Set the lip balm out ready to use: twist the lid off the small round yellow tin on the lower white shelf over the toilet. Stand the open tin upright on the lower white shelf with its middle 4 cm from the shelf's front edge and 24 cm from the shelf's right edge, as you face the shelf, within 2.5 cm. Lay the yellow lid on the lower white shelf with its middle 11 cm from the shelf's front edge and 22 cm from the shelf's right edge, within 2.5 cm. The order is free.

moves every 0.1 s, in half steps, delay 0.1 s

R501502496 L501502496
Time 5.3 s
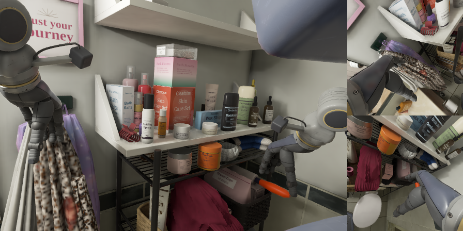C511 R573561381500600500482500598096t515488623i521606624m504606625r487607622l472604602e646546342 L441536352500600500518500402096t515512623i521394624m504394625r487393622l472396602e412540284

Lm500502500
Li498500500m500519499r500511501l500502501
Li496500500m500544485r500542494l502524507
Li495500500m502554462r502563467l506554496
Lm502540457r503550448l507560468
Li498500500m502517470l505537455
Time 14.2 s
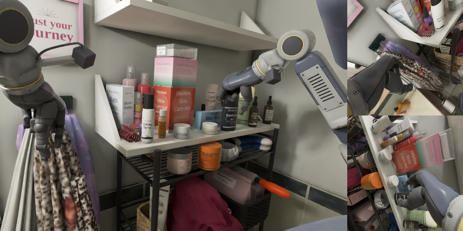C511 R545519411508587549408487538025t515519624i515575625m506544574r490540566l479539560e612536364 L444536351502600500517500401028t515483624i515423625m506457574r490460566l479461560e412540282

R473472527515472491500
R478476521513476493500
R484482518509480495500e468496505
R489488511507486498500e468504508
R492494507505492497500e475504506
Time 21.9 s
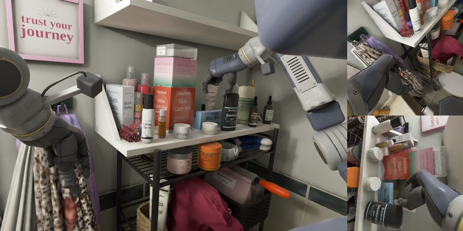C511 R535509424495579562401490505025t515519624i515575625m506544574r490540566l479539560e598532366 L463549343527596505512502401028t515483624i515423625m506457574r490460566l479461560e410550271

L606504519504506474500
L610502520504504474500e502498571
L609502518504504474500e506494572
L604500519504506474500e510488568
L597490528506506475500e517478567
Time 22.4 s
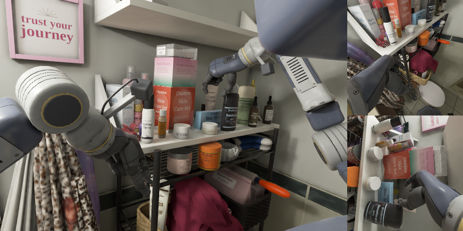C511 R535509425495579562401490505025t515519624i515575625m506544574r490540566l479539560e598532366 L493550349551586506508503400028t515483624i515423625m506457574r490460566l479461560e410550286

L589478541505504477500
L579466552503504478500
L574458559503504478500
L566458558505502480500e533476565
L557462551505502482500e533478553
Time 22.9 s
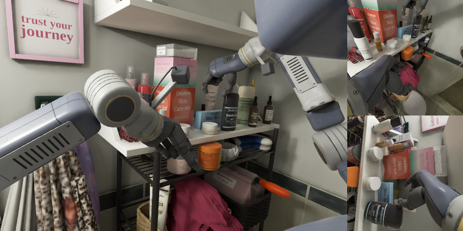C511 R536509425495579562401490505025t515519624i515575625m506544574r490540566l479539560e598532366 L517541363568573505503504400028t515483624i515423625m506457574r490460566l479461560e417543307

L548466543504502484500e532484547
L499498496502500500500
L501498496
L502502498500500500500
hold
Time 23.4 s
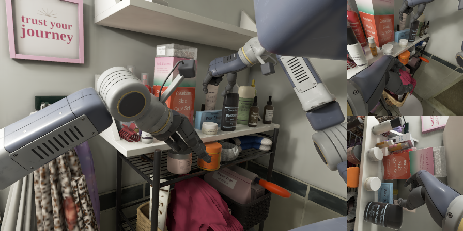C511 R535509424495578562401490505025t515519624i515575625m506544574r490540566l479539560e598532366 L520539365570571506503505400028t515483624i515423625m506457574r490460566l479461560e420541311

hold
R497500506500498502500
R494498515501498504500 L499500496
R492498527501496506500
R490500539501492508500
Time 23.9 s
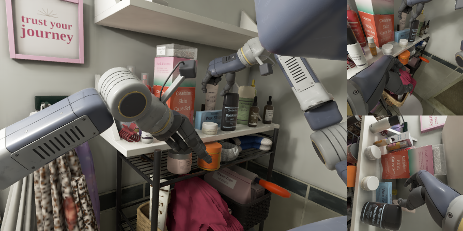C511 R535509427493578562401488504025t515519624i515575625m506544574r490540566l479539560e597532366 L520539365570571506503505400028t515483624i515423625m506457574r490460566l479461560e420541311

R491504545501492508500
R493510546503494510500
R490518543503494510500
R486526542501496508500
R478530539501498506500
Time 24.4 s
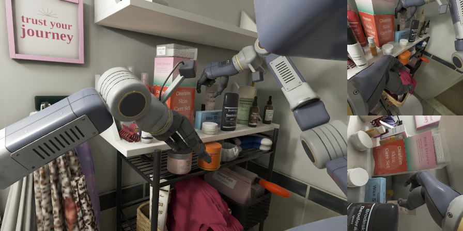C511 R531511440482577561402479497025t515519624i515575625m506544574r490540566l479539560e591531367 L520539366570571506503505400028t515483624i515423625m506457574r490460566l479461560e420541311

R474532537501500504500
R475534533499500504500
R476532527500502502500
R479528521502504498500
R482524516
